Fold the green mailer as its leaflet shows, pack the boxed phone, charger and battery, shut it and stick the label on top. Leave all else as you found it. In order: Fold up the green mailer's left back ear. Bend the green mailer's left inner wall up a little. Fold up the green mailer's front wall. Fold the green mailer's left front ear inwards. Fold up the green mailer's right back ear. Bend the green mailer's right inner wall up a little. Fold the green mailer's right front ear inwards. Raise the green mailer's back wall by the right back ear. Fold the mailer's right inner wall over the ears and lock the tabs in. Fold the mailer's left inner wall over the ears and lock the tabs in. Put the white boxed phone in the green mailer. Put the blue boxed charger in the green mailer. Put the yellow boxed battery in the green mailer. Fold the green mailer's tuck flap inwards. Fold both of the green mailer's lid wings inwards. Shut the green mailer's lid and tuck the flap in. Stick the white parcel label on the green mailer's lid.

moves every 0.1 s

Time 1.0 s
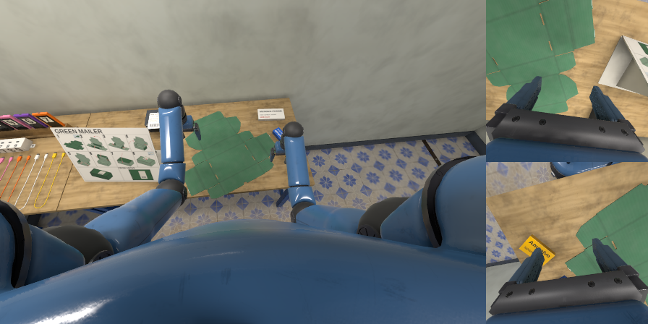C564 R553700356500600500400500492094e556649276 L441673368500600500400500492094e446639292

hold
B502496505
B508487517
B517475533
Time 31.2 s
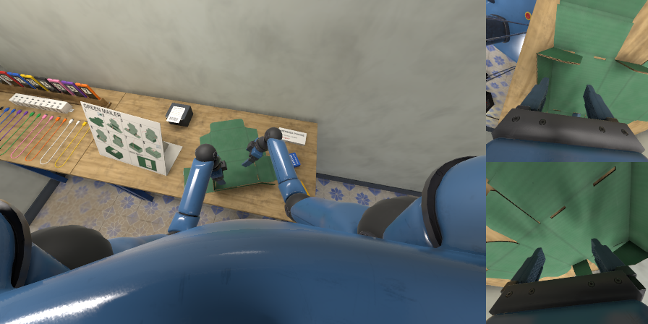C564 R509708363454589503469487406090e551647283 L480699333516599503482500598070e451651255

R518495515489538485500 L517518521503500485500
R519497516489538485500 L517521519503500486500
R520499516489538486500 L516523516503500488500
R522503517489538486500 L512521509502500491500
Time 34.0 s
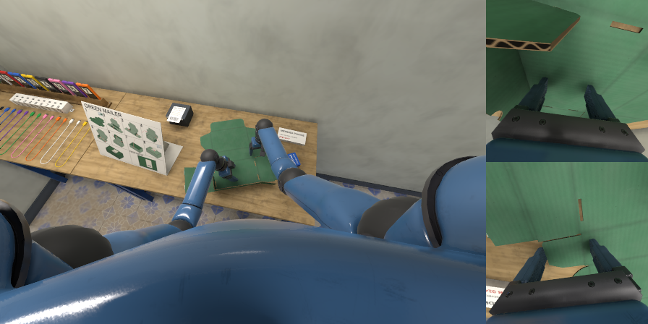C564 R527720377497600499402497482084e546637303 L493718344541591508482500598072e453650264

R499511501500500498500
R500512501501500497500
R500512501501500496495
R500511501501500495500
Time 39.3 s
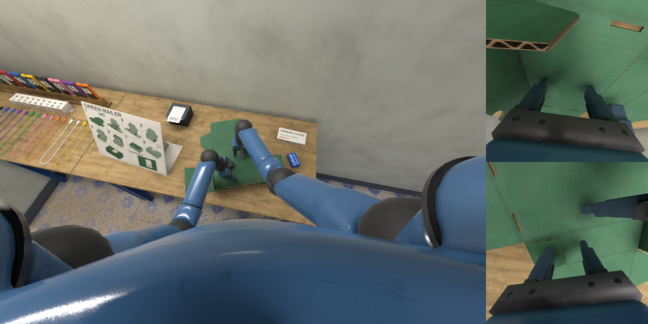C564 R500714372491600498402491482050e536636302 L493718344541591507483500598072e453650263

R514472504499500506500
R521466505499500506500
R524464505499500504500
R526466503499500501536
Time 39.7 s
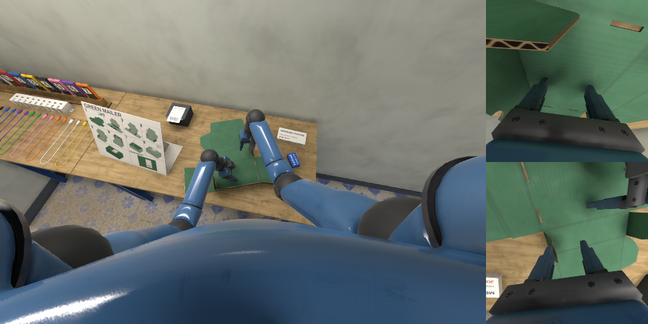C564 R509699373484599498403484483050e542639299 L493718344541591507483500598072e453650263

R539477494500500499500
R555490483500500497500
R562503476500500495500
R561514473500500494500
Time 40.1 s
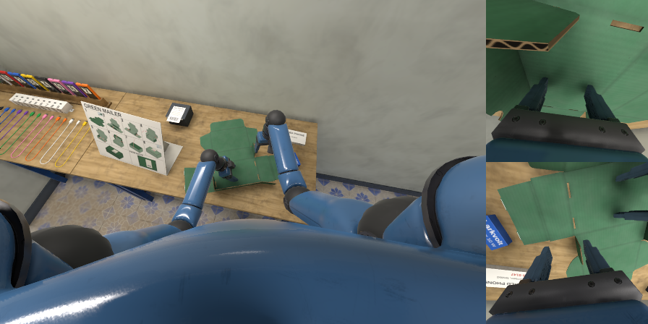C564 R532696365489599499402489483069e551645289 L493718344541591507483500598072e453650263

R557525473500500495500
R551533475500500495500
R535536482500500495500
R519533490
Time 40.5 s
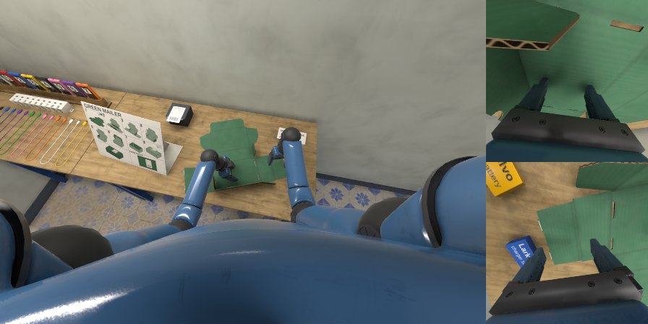C564 R551710355496600499402495483086e556649277 L493718344541591507483500598072e453650263

R508520496
R503507499500500499500
hold
R499501502
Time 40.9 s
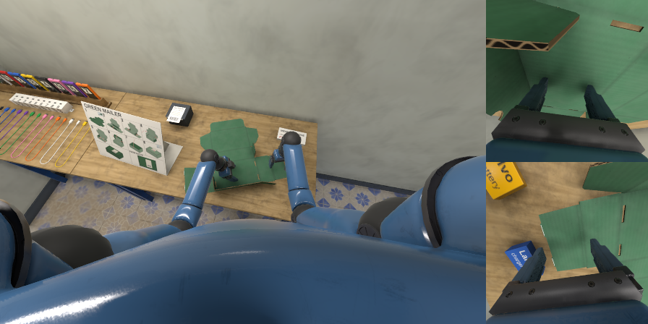C564 R552713354497600499402496483086e556649275 L493718344541591507483500598072e453650263

hold
R500502502
R501510503500499500500
R502518504
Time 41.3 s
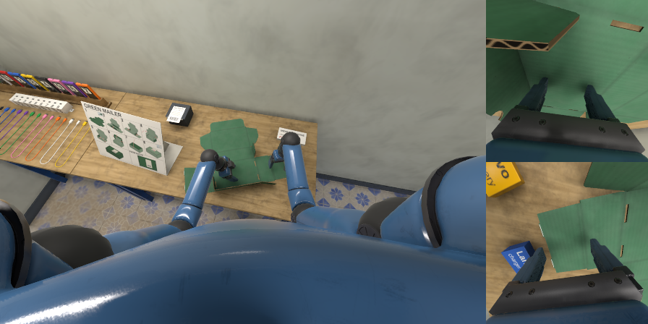C564 R552716355497600499402497482086e556649276 L493718344541591507483500598072e453650263

R501517503
R500511501500500500495
R499506501
R498503501
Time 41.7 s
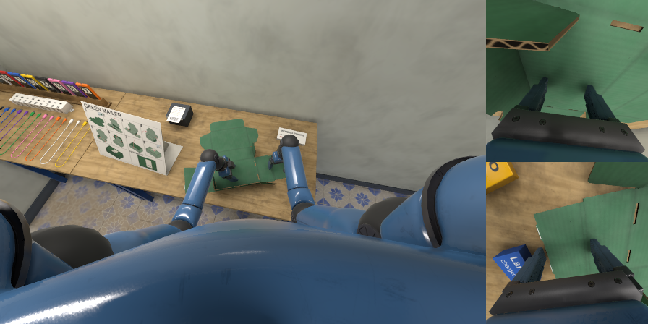C564 R552720355497600499402497482086e556649277 L493718344541591507483500598072e453650263

R498504501500500500500
R499507501500500499495
R499510501500500498500
R500512501500500498495
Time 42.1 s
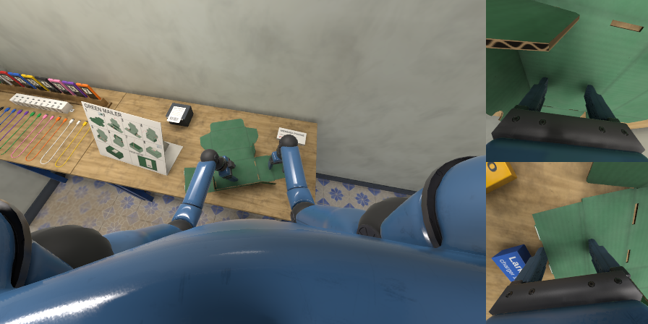C564 R552720356498600500402498481080e556649278 L493718344541591508482500598072e453650264

R500512501500500497500
R500512501500500496500
R500512501501500494500
R500510501501500492500
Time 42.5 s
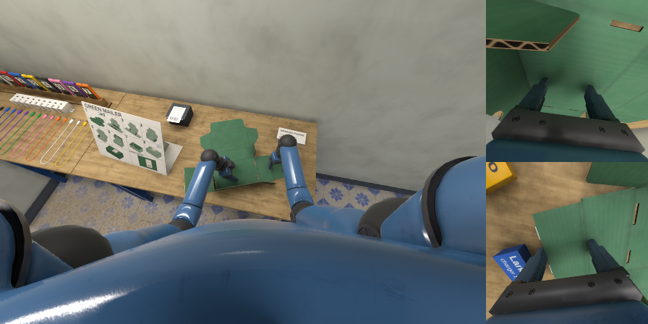C564 R552719356500600500402500482080e556649278 L493718345541591508482500598072e453650264

R500508501502500486500
R499505501503500481500
R498504500504500479500
R497504500504500479500
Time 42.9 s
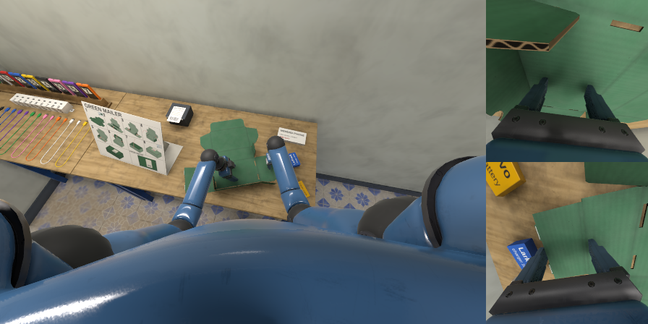C564 R551717356525597505405525482079e553649276 L493718345541591508482500598072e453650264

R496504500504500480500
R495504500503500481505
R495504500503500481500
R494504500503500481500
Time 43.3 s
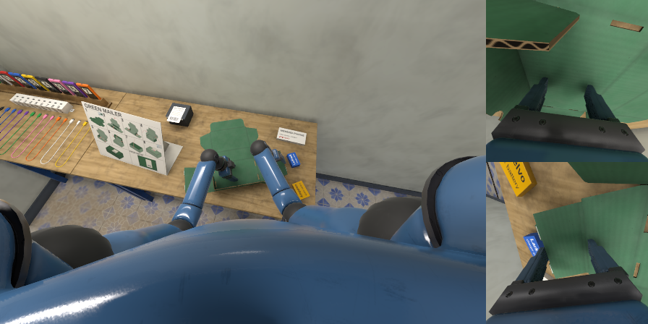C564 R549713356552585510416553484077e549649277 L493718345541591508482500598072e453650264

R493504500503500481505
R493505500503500482505
R496507500502500490505
R498510500500500498505
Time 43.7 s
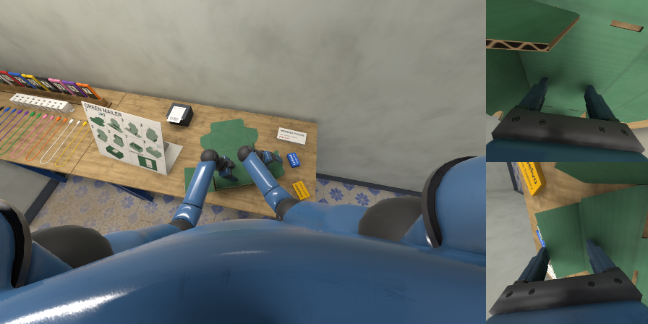C564 R548711355569571513430570487072e544647281 L493718344541591508482500598072e453650264

R499511501500500501505
R500511501
R500511501499500503505
R500511501499500503510
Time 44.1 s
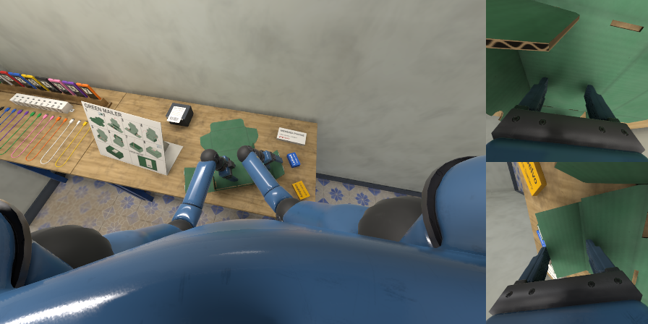C564 R547711355569571513430570487071e544647281 L493718344541591508482500598072e453650264

R500508501499500502505
R501505501499500502511
R502501501499500503500
R501493499498498505507
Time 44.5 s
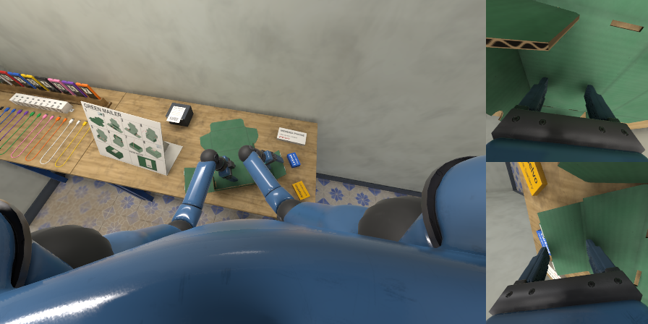C564 R548711354568573513429569486076e544648279 L493718344541591507483500598072e453650263

R501478492496491506500
R501465483494482506500
R501467475491473506500
R500477470488466507500
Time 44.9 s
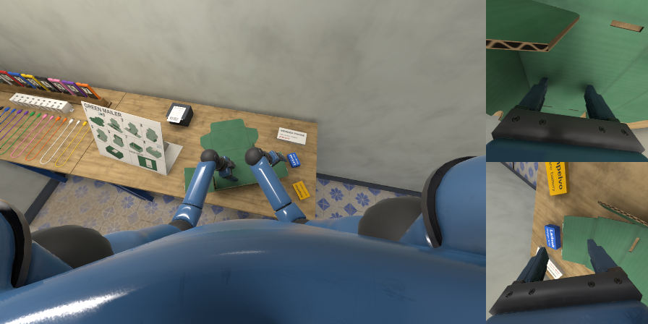C564 R548698346554581524432559456076e553651264 L493718344541591507483500598072e453650263

R499486469487462508500
R498490469487461509500
R498494469487462509500
R498497469487462508500
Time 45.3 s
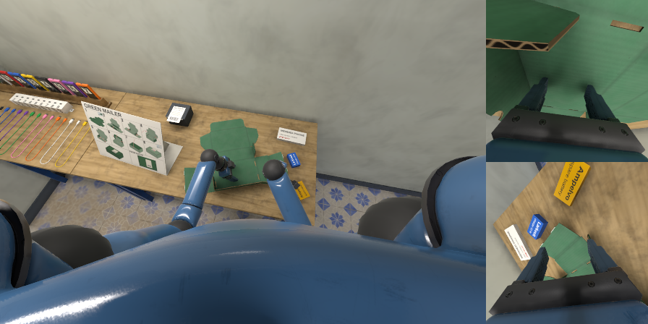C564 R547693331525592531464538415076e563650243 L493718344541591507483500598072e453650263

R497500467487462508500
R497502465487462508500
R497508470489467507500
R497513477491475506500
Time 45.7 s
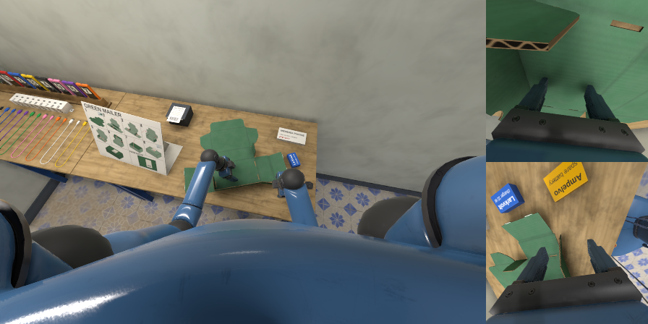C564 R546695317500598520510520403076e563647228 L493718344541591507483500598072e453650263

R499511487495486504500
R500505496498495501500
hold
hold
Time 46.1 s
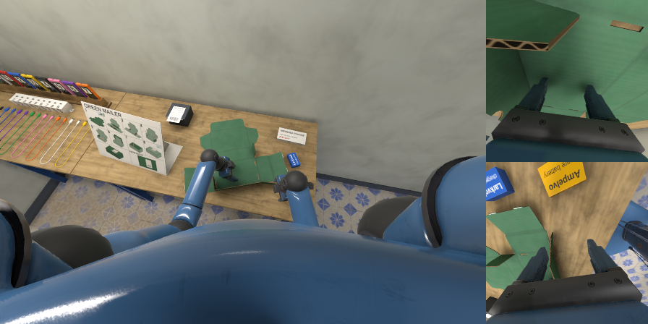C564 R546697314497598517518518403076e562646226 L493718344541591507483500598072e453650263

hold
hold
R501501502
R501502503
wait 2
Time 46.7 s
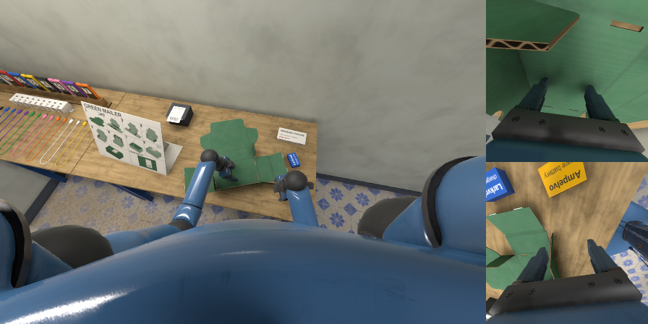C564 R546697314497598517518517403076e562647226 L493718344541591507483500598072e453650263

R499519503
R497535507499500500500
R496529517498500500500
R494515527496500499500
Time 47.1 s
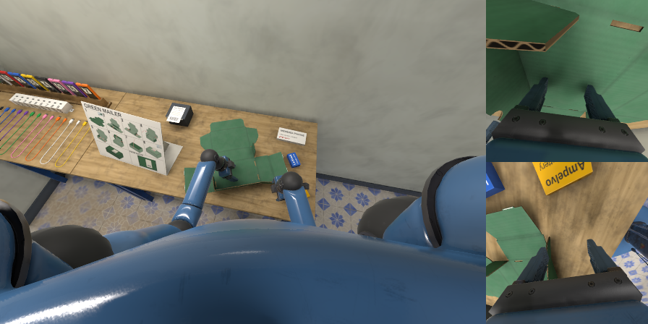C564 R545706318497599517518517403076e562648230 L493718344541591508482500598072e453650263

R489511530493500499500
R483513530490499498500
R475513524489499498500
R469513515488499498500
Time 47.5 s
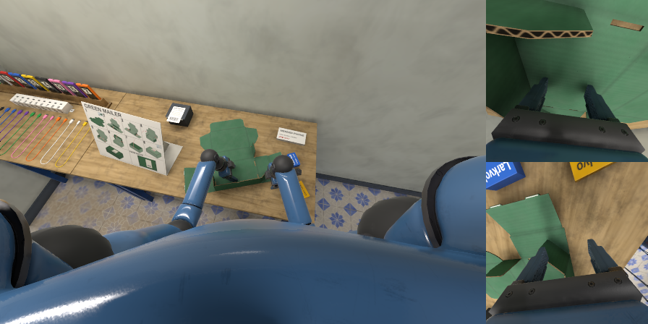C564 R538706332498599512517512402077e559651248 L493718344541591507483500599071e453650263

R468513503488498498500
R467503501492499499464
R472500497495500499500
R478500497498499500460
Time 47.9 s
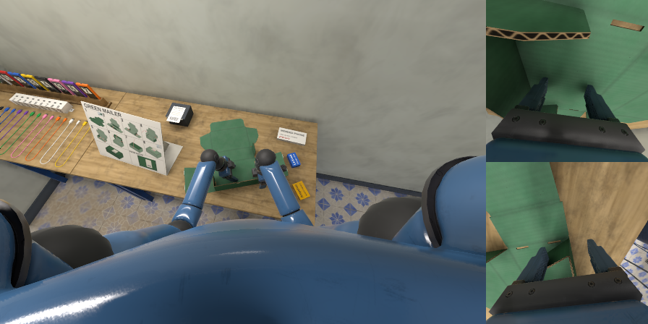C564 R524709331500600500518500402076e556652258 L493718344541591507483500599071e453650263

R484500498499499500460
R490500498499500500460
R495501499500500501460
R499501500500500501460
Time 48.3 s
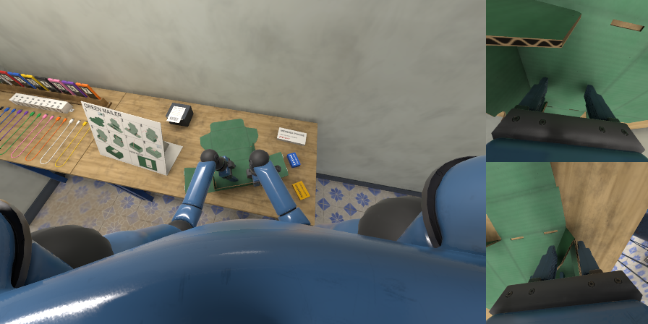C564 R520709330500600500518500402036e555651259 L493718344541591507483500598071e453650263

R500501501500500500490
R500501502500500500490
R500501502500500500490
R501501501499500500494
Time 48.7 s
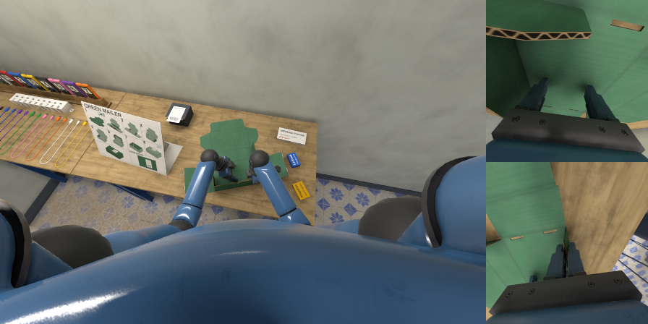C564 R519709330500600500518500402011e555651259 L493718344541591507483500598071e453650263

R501501501499500500495
R501501501500500500495
hold
R501501501499499500500
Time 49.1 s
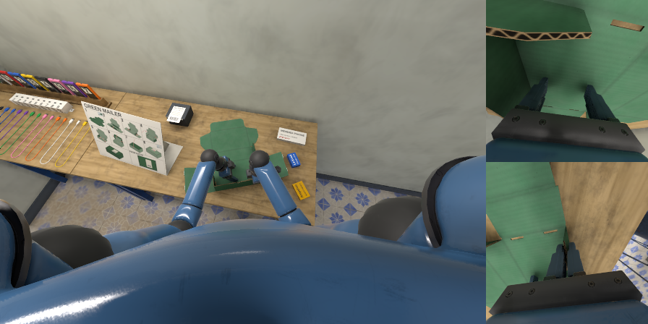C564 R520709330500600501517501402010e556651259 L493718344541591507483500598071e453650263

hold
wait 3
R501501501499499500520
hold
hold
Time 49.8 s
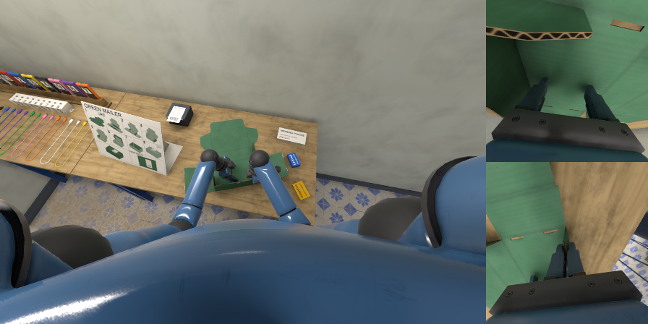C564 R520709330500600500517500402012e555651259 L493718344541591507483500598071e453650263

hold
hold
hold
R500497502
